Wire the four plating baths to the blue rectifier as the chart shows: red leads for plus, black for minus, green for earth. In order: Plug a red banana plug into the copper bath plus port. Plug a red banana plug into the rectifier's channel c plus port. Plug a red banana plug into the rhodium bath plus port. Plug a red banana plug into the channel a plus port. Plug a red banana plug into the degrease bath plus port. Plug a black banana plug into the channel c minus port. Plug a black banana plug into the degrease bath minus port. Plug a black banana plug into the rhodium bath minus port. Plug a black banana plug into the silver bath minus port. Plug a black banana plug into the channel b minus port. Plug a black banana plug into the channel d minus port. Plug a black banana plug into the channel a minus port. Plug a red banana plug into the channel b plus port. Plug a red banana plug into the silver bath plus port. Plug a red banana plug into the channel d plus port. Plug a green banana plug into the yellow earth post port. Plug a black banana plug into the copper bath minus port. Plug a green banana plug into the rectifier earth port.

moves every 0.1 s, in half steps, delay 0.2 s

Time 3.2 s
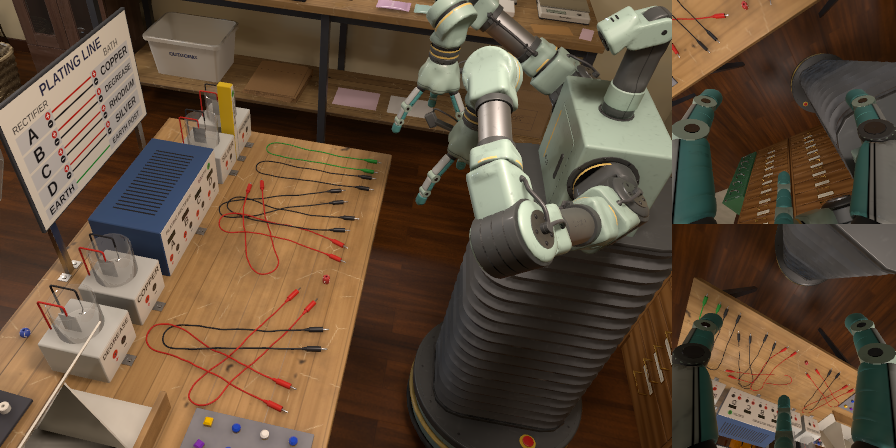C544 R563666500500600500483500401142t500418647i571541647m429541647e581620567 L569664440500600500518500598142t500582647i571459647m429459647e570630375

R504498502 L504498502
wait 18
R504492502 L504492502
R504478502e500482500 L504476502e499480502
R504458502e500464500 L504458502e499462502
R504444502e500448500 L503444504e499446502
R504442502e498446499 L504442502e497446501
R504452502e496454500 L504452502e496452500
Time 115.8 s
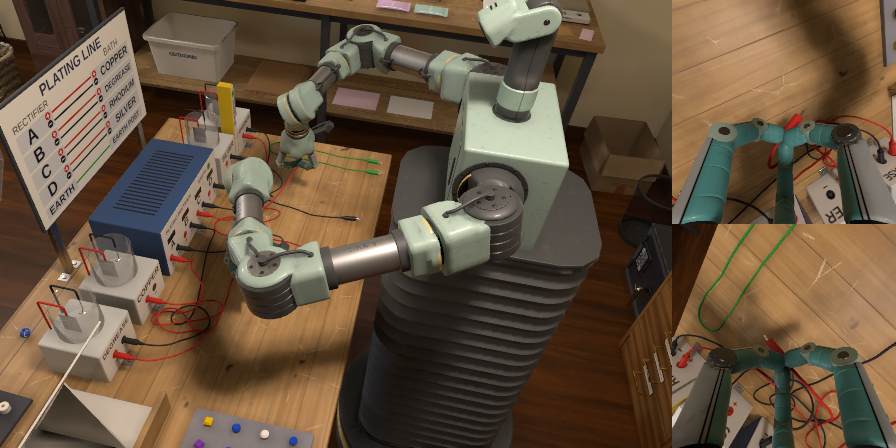C544 R487730539499594534504534406002t500493630i508504632m490504632e531660575 L465729435495594466486465407002t500507630i509497632m491496633e486669384

R438508502536414517500 L457506595468604522500
R437510499532414521500 L458510598473604526500
R436512498527412521500 L459512596479604527500
R436514501522414523500 L457516590485604528500e532596508
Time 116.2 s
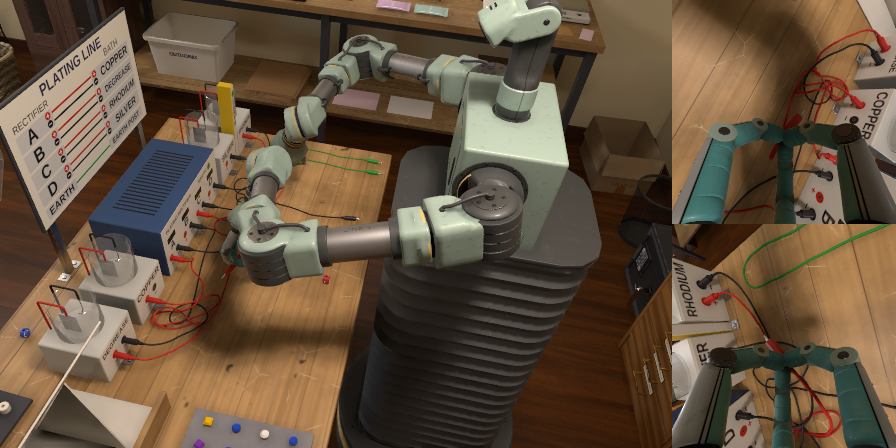C544 R476731542473584547543554428002t500493630i508504632m490504632e529666572 L457731450464584460443446438002t500507630i509497632m491496633e484671402

R436516505516416522500 L455518582491602525500e526574480
R441518510510422519500 L453518568496598521500e520548458
R449518512506428514500 L453518555500590518500e508518446
R455518513503442511500 L457518539502574513500
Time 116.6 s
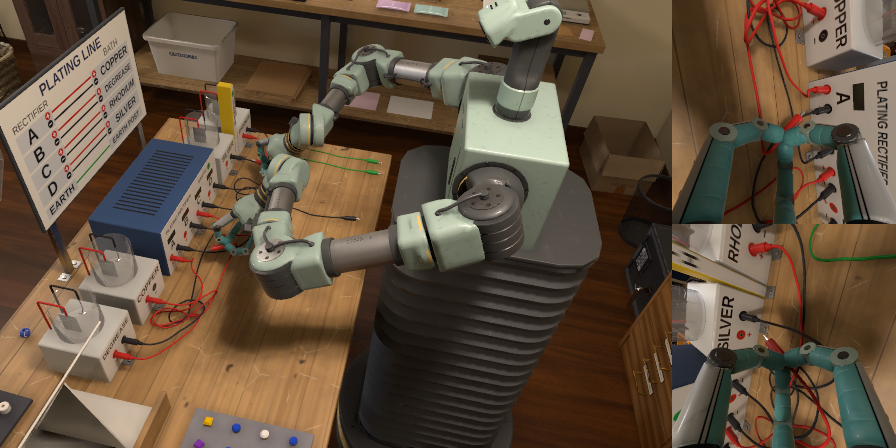C544 R464734542444574536563567461002t500493630i508504632m490504632e536674576 L449734465436575483427434482001t500507630i509497632m491496633e488685406

R462518512501458507500 L462518525503556508500
R469514508500474504500 L468514515503536504500
R475508505 L474508507
R480500503t500502499i493497495m507498495 L480502503
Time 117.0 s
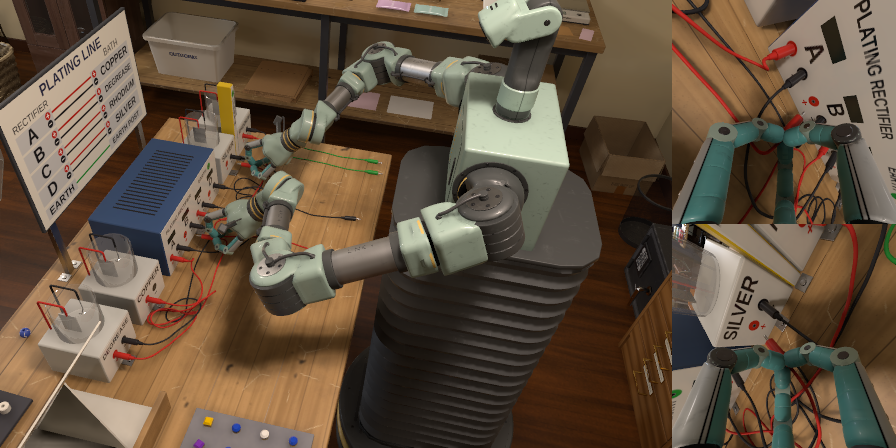C544 R456737544431570518568571484002t500493630i508504632m490504632e543675582 L441737473430570510430429511001t500507630i509497632m491496633e489686398

R487498502 L487498500
R493496501 L491496500502500501500
R496496500 L496496500
hold
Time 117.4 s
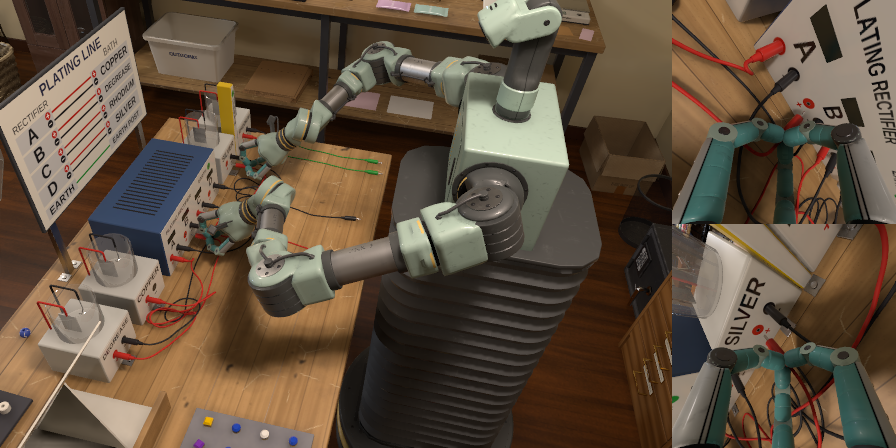C544 R453738545430570515569571486002t500493630i508504633m490504632e543675582 L438738474430570514431429514001t500507630i509497633m491496633e489685397

hold
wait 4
R501496494 L502498496
hold
hold
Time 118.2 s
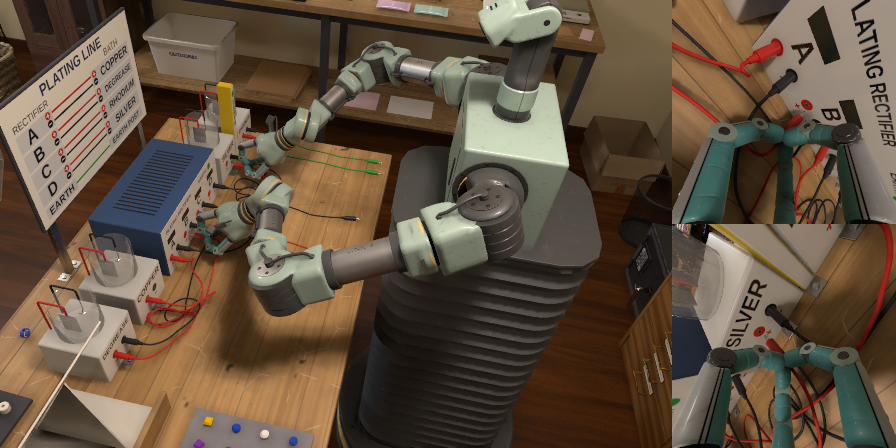C544 R452738545430570515568571486002t500493630i508504633m490504633e542675582 L437738474430570514432428514001t500507630i509497633m491496633e489685397

L502496496
L502496496
hold
hold
hold
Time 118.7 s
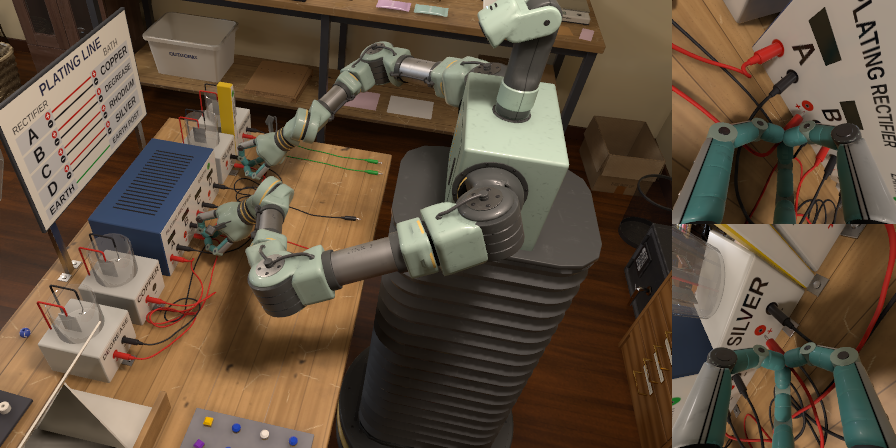C544 R452738545430570515569571486002t500493630i508504633m490504633e542675581 L437738474430570514431429514001t500507630i509497633m491496633e489685397

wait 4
R500500500500500504500 L500500500501496503500
R498500499500502509500 L498500499501494503500
R496500500500502509500 L496502500
R494498499 L494498499
R491498500 L491498500
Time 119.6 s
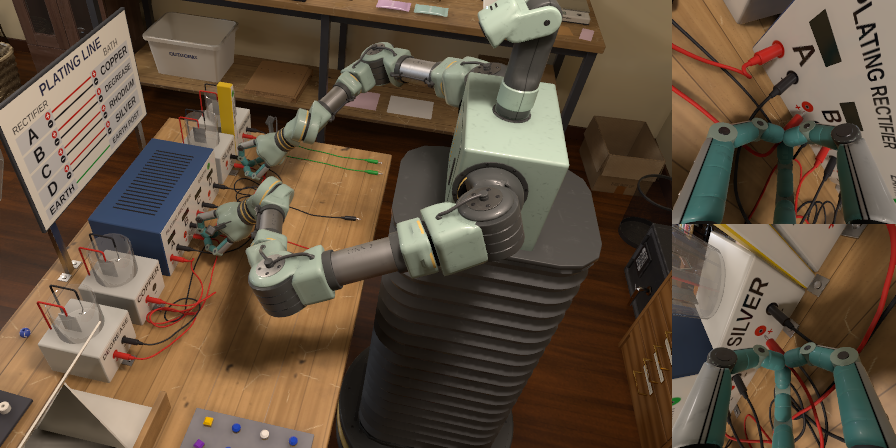C544 R451738545429569515567573486002t500493630i508504633m490504633e542676581 L437738474429569513432428513001t500507630i509497633m491496633e489686397

R488498501 L488496501
R483496502 L483496502
R480496503 L478496502
R478494504 L476494503
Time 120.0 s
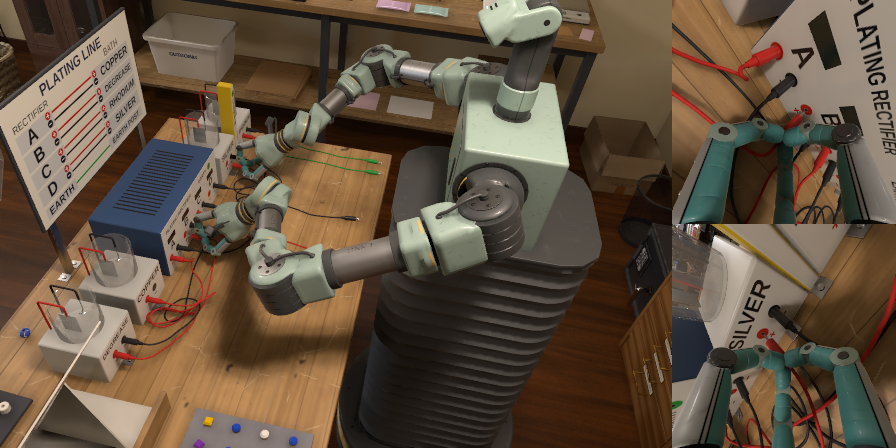C544 R450738545427567516565574485002t500493630i508504633m490504633e542677581 L435738474429569513432428512001t500507630i509497633m491496633e489686398

R475494505i492496495m508497495 L470492500
R470494505t500502499i491495494m509496494 L468494501
R472496506t500503499i490494493m510495493 L469494499
R474494507i490494493 L470496500t500498499i489506493
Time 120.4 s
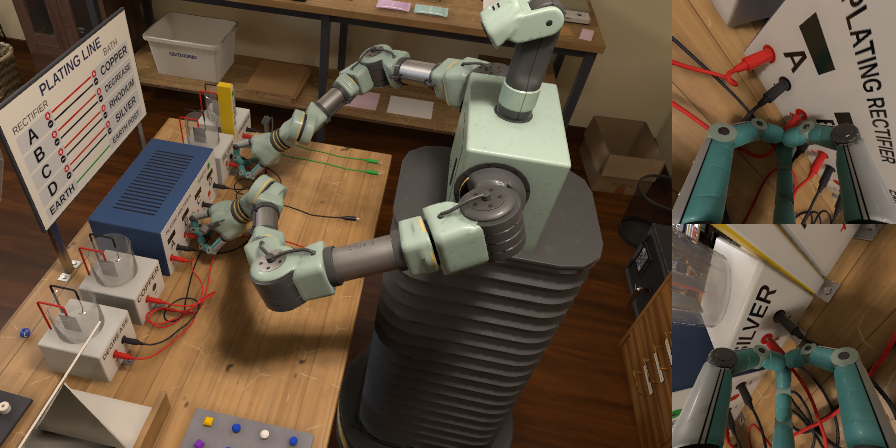C544 R447738546427567516565574485002t500493630i508505633m490505632e541676580 L432738475429569513432428512001t500506629i509496633m491495633e488685400

hold
hold
hold
R497496501 L495496497
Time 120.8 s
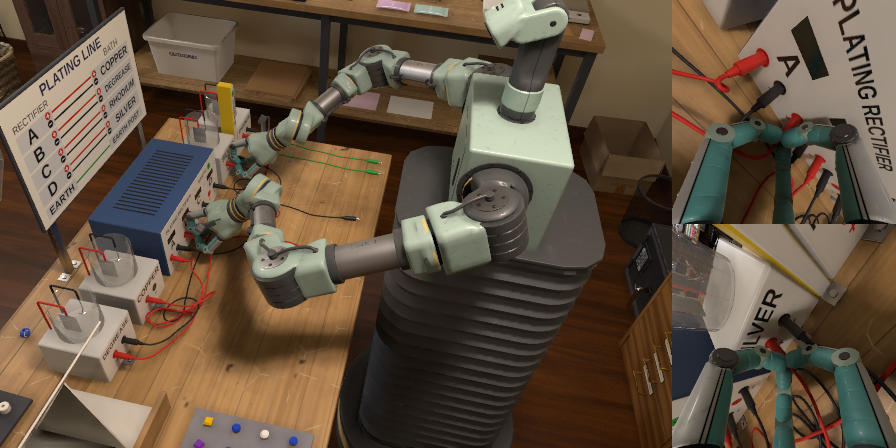C544 R445738546428567516566574485002t500494629i508506632m490506632e539676578 L431738475429570513432428513002t500505629i509494632m491494632e488684401

R508496497 L506496497
R511498497 L511496497
hold
R505496498t500499500i494496495m506497495 L505496498t500501500i493503495m506503495
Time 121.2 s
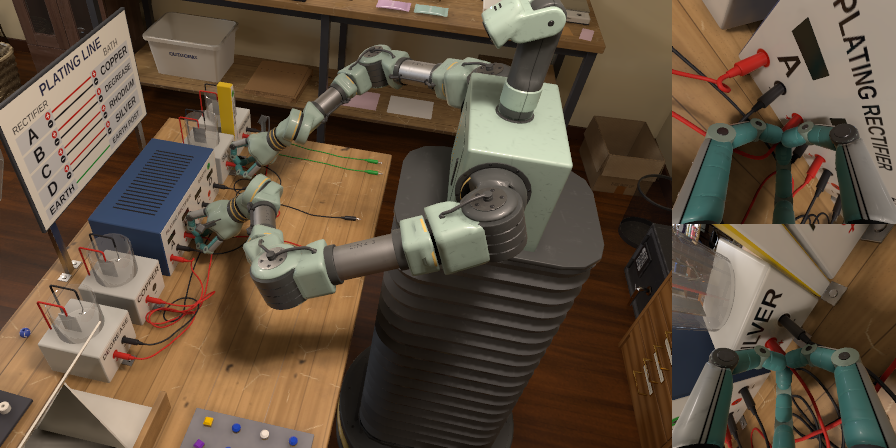C544 R446738546428567516565574485002t500494630i508505633m490505633e539676579 L431738475429569513432428512001t500506629i509495633m491494632e488685400

Rt500496502i499500498m502500498 L503496499t500504502i498500498m501500498
R505494498t500488503i508505500m493505500 L505494498t500512504i507495500m492495500
R510492498t500488503i509506500m492506500 L510492498t500512503i508494500m491494500
R520486497500506500500t500490502i510506501m493506501 L518486496500494500500t500510502i508494500m491494501
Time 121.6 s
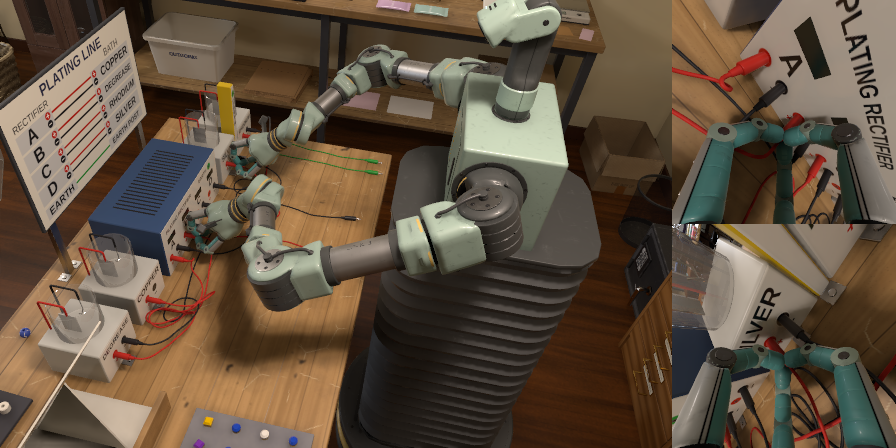C544 R446738546427567516565574485003t500491631i509504632m490504632e540676580 L431738475429569513432428512003t500509630i509496633m491495632e488685400

R532478499500516500500t500497500i508505501m497502500 L530478495500486500500t500503500i504497500m492496501
R548470503500534496500i507504501 L543470491500470496500i503498500m494497501
R562466510497552492500 L553466485499454493500i500500501m497499501
R577464525494570486500i499499500e480488487 L563466474501436485500i499500500m501501500
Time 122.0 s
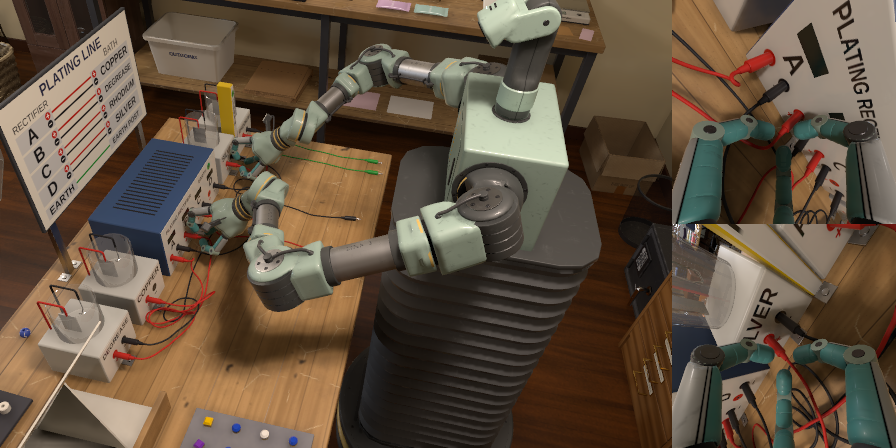C544 R448736546428567518565574483024t500480633i517510632m483510633e541676580 L433736475429569511432428510024t500520633i517490632m483489632e488685400

R591466541488584480500i497498500e479478489 L570468462502422479500m503502500
R603468558482592475500e488466501 L573472450506414471500e496488550
R609472568474598473500i498499500e501458512 L573474443511410465500e482448529
R611476576465600473500 L571476438519408463500e471414503
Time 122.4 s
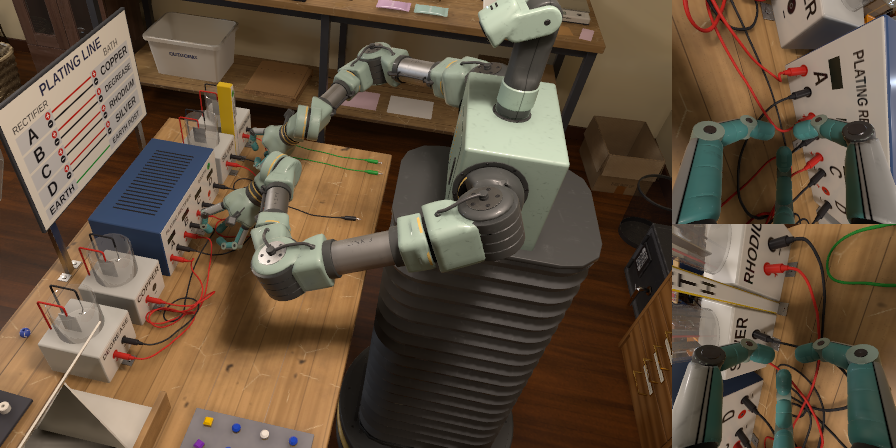C544 R463731551446574541558567454025t500480633i519511633m483510632e540674580 L444731469436575486427434482024t500520633i517490633m482490633e489686406

R611480576458600476500 L574478437524406463500
R611486572454600480500 L576486441530404464500
R612490563453600487500 L578490450535404468500
R610496549454602494500 L581496466538404475500
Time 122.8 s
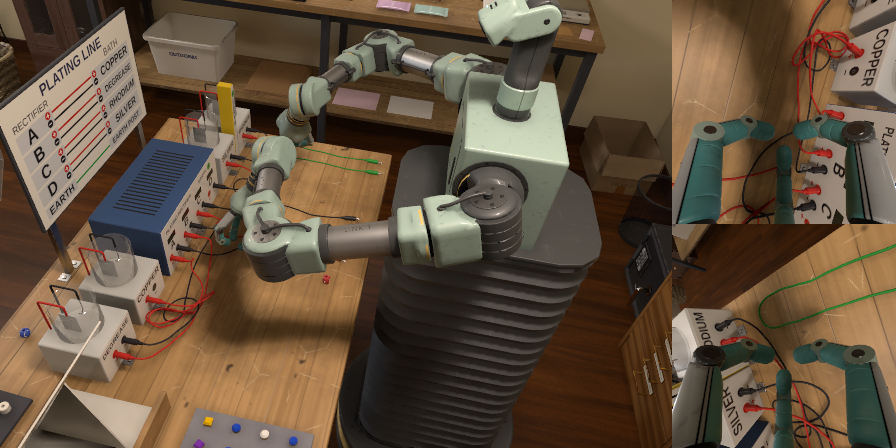C544 R482729564482588544529548417024t500480633i517510633m483510632e543667584 L457728459464588469435453440023t500520633i517490632m483490633e485676408

R606500535459602501500 L586500482537402481500e500486444
R604506514469604504500 L593508504529400488500e501494469
R601510497479606505500 L596512523519398494500e499496497
R597516479494608499500 L598518545502398496500
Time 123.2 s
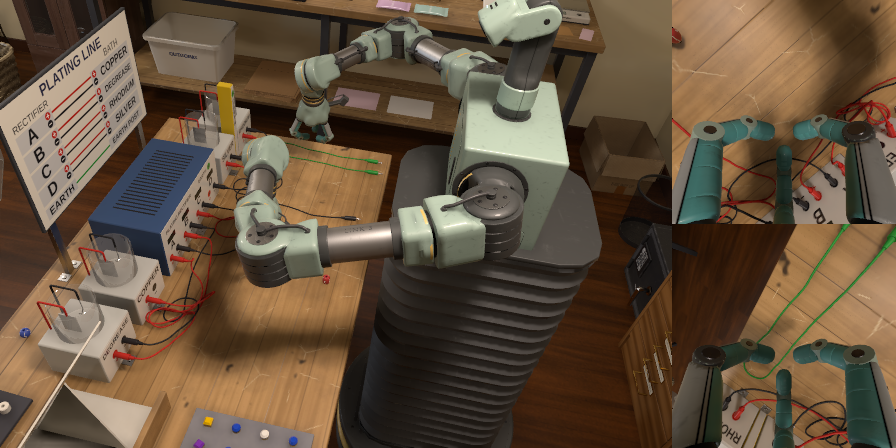C544 R500729571504597523478524405023t500480633i517510633m483510632e556662592 L471729455492597478473476407023t500520633i517490632m483490633e484668399

R591520464506608492500 L598522558489398494500
R584524456516606479500 L596524566476402490500
R577524452521602468500 L590526565466404482500
R569524455520596458500 L579526560461410475500e511502612
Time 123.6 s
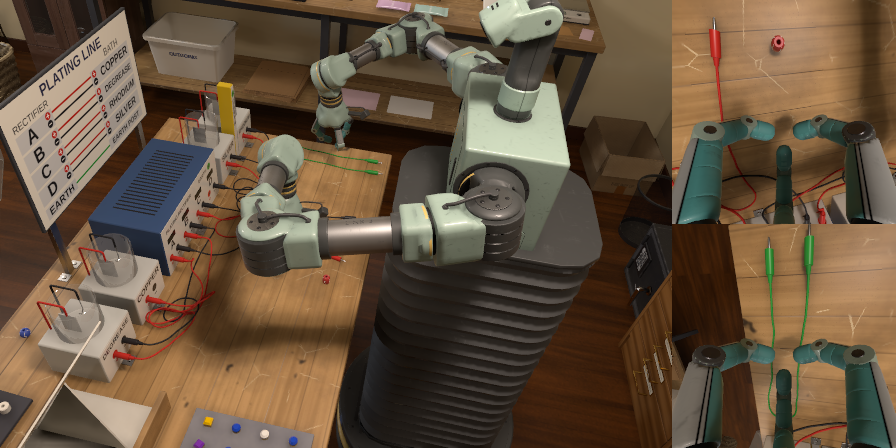C544 R516732568516598514427521435023t500480633i517510633m483510632e565660597 L487732462507597479528478407023t500520633i517490632m483490633e483666403

R563524461518592453500 L571526551463416472500e516522590
R556524471512582456500 L559524538470426471500e516534560
R547522479507572461500 L550524526478436473500
R536522487501558471500 L536520514486450479500
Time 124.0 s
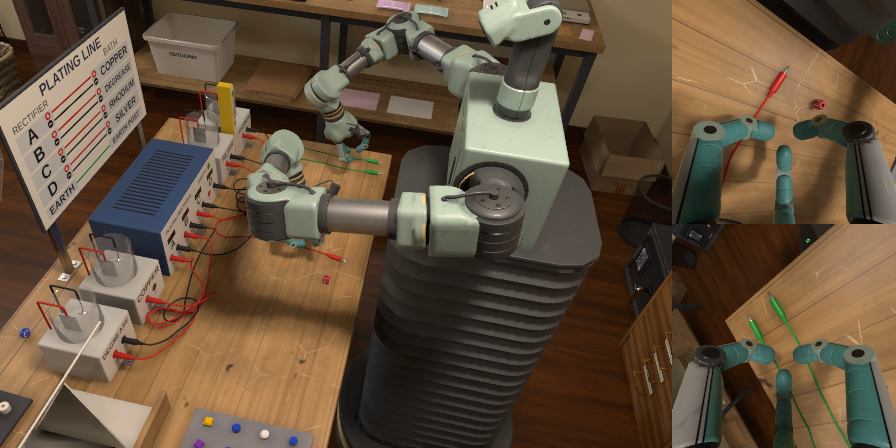C544 R528737561544590507412545484023t500480633i517510633m483510632e558659594 L501737472533589468564454439023t500520633i517490632m483490633e484665421

R529520492499546481500 L529520506492462485500
R520516497498528490500 L518514500497476492500
R513510498499514497500 L511512497
hold
